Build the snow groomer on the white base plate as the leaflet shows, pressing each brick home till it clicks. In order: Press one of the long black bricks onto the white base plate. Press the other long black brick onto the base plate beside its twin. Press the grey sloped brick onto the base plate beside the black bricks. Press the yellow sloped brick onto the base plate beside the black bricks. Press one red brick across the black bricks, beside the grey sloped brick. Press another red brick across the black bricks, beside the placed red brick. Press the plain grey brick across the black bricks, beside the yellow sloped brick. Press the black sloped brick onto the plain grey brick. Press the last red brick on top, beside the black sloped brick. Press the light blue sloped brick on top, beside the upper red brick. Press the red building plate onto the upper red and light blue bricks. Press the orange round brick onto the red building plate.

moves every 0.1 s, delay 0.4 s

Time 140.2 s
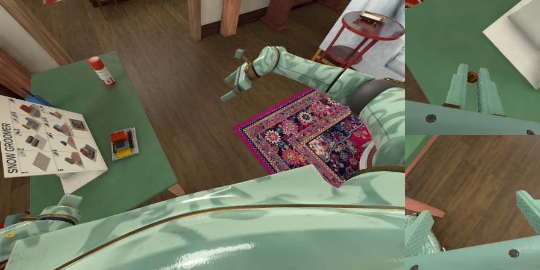C561 R523617373437576515523500597110e600562307 L378641253438577517526500596014e365554212

L517494557500519500500
L515497558501519499500
L512500558501519499500
L509503557500519500500
L506506557500519500500
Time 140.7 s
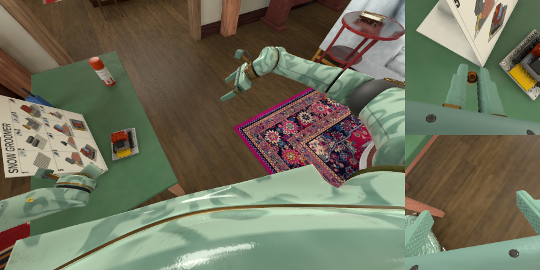C561 R523617373437576515523500597110e600562307 L389635282447577536557500582014e366560224

L503510556501519499500
L501514555501519499500e508500527
L500518549500517500500
L500521540500515500500
L500517525500511500500
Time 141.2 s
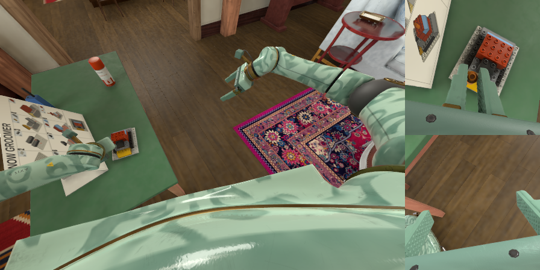C562 R523617373437576515523500597110e600562307 L394637310461577550579500561014e369563238

L499508509
L499502500
hold
hold
hold
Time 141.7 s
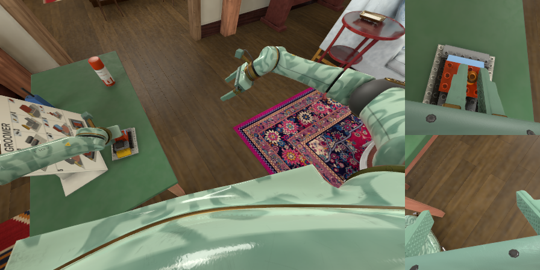C562 R523617373437576515523500597110e600562307 L394646333477577559593500536014e375564250

hold
L499500499
hold
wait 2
L500503500
L500507500501500500500
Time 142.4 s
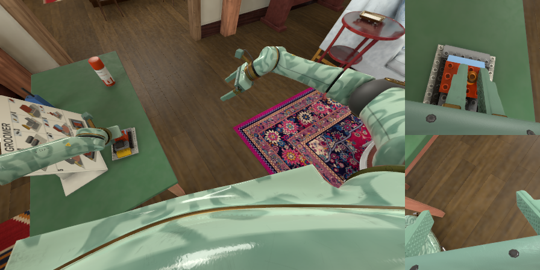C562 R523617373437576515523500597110e600562307 L394646333478577559593500536014e375564250

L500508500
L501507499
L501504499
hold
hold
L500501499
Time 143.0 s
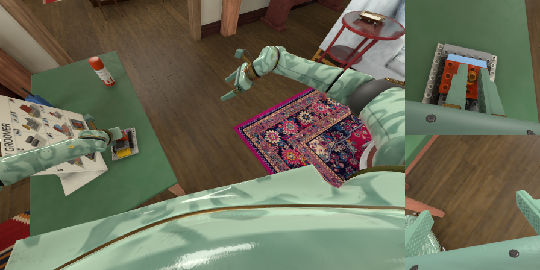C562 R523617373437576515523500597110e600562307 L394649333477577560593499536014e375566250

L500498499500500500500
hold
hold
L501499499
L501500499
L500502499
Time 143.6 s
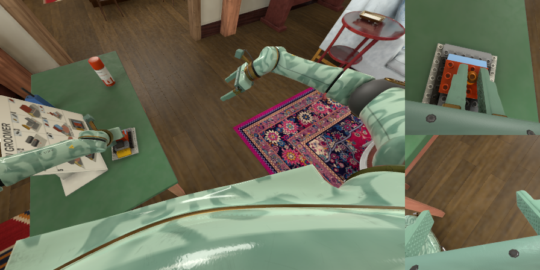C562 R523617373437576515523500597110e600562307 L394649333477576560593499536014e375566250

L500503500
hold
hold
hold
L500500499
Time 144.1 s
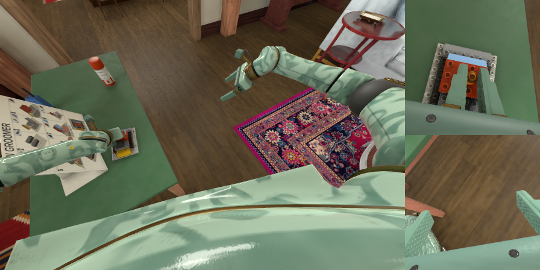C562 R523617373437576515523500597110e600562307 L394649333477576561593500536014e375566250

L500498499500500500500
hold
L500499500
L500501500
L501503500
hold
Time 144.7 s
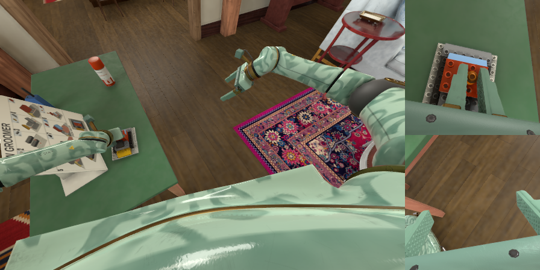C562 R523617373437576515523500597110e600562307 L394649333477576561593500536014e375566250

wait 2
L500500500
L500498500500500500500
hold
L500499499
L500501499
L500503500
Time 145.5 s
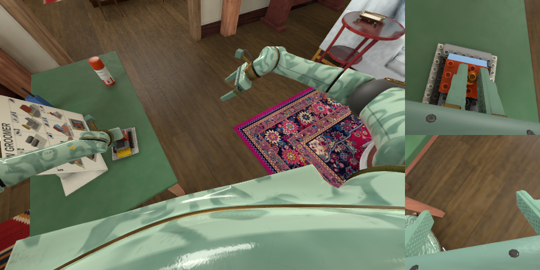C561 R523617373437576515523500597110e600562307 L394649333477576561593500536014e376566250

hold
hold
hold
L500504500
L500506500499500500500
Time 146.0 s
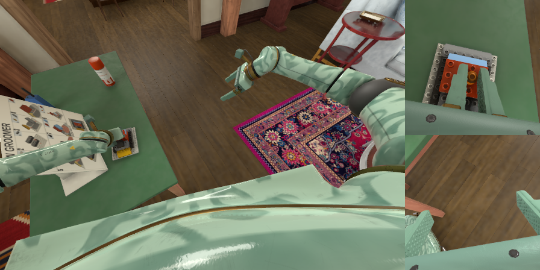C561 R523617373437576515523500597110e600562307 L394649333477576561593500536014e376567250

L500508500498500500500
L500510500497500500500
L500510500499500499500
L500510499501500498500
L500508499
L500506499498500500500
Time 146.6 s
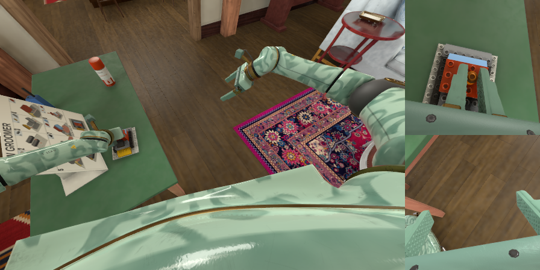C561 R523617373437576515523500597110e600562308 L394649334476576561593501536014e376567251

hold
hold
hold
L500502499500500500500
L501499500
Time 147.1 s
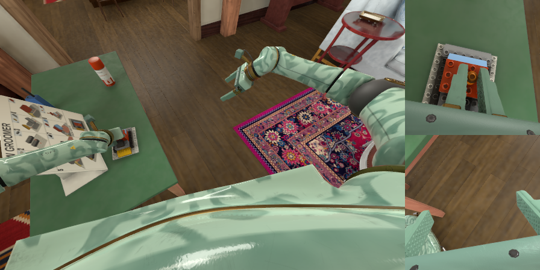C561 R523617373437576515523500597110e600562308 L394649334476576561593500536014e376567250

hold
hold
L500501499
L500502500
hold
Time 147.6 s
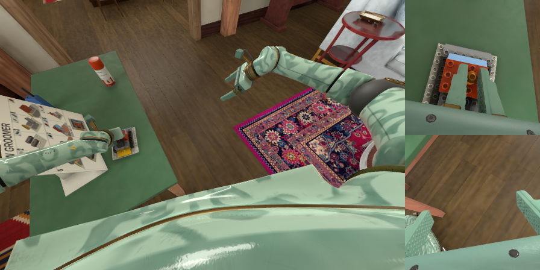C562 R523617373437576515523500597110e600562307 L394649333476576561593500536014e376567250

hold
L500504499499500500500
L499506500
L499508500498500500500
L500508500497500501500
L500508499499500499500
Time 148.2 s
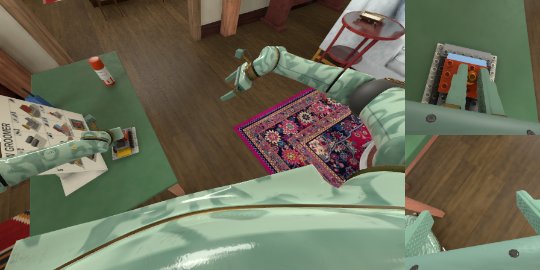C562 R523617373437576515523500597110e600562307 L394649334476576561593500536014e376567250

L499508499502500498500
L499505499
L500502499499500500500
L500502499498500501500
hold
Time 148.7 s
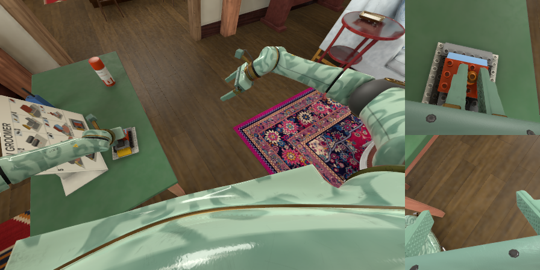C561 R523617373437576515523500597110e600562308 L394650334476576560593501536014e376567252

hold
hold
L500501499500500500540
L500501499500500500540
L500501499500500500540
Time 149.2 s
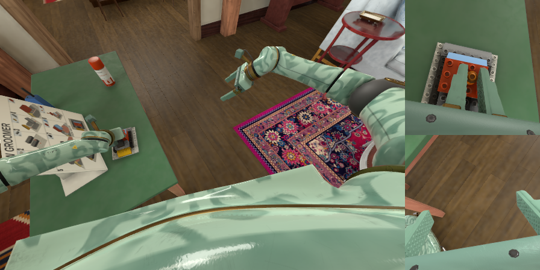C561 R523617373437576515523500597110e600562307 L394650334476576561593500536014e376567251

L500500500500500500523
hold
hold
L500497499
L500486499
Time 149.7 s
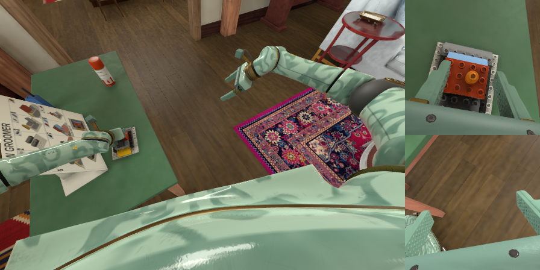C562 R523617373437576515523500597110e600562307 L394650334476576561593500536057e376568250

L500474498
L503465492
L506462484
L509462476
L511466471
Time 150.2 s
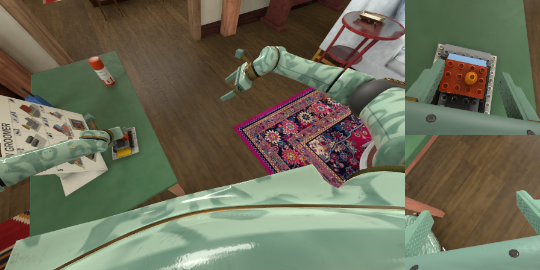C562 R523617373437576515523500597110e600562307 L394647333476576561593500536071e376566250

L511474471
L510483475
L506492484
hold
hold
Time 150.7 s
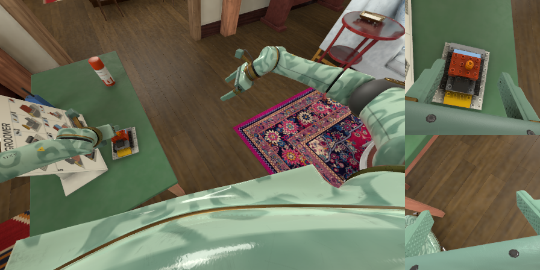C561 R523617373437576515523500597110e600562307 L398628323476576561593500536071e369558242

hold
hold
hold
hold
hold
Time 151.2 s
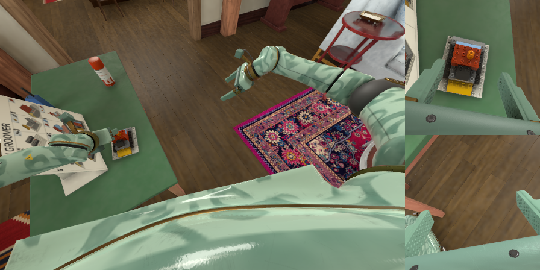C562 R523617373437576515523500597110e600562307 L401625317476576561593500536071e367556237

hold
hold
hold
hold
hold
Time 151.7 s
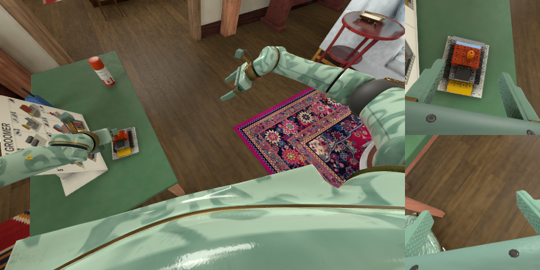C562 R523617373437576515523500597110e600562307 L401625318476576561593500536071e367556237

hold
hold
hold
hold
hold
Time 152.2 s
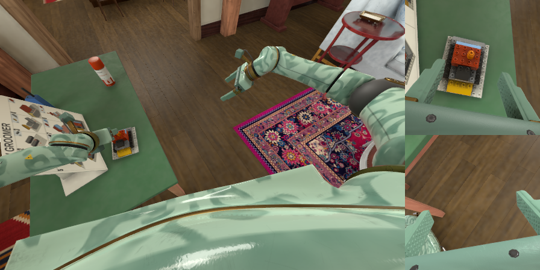C562 R523617373437576515523500597110e600562307 L400625318476576561593500536071e367556237

done
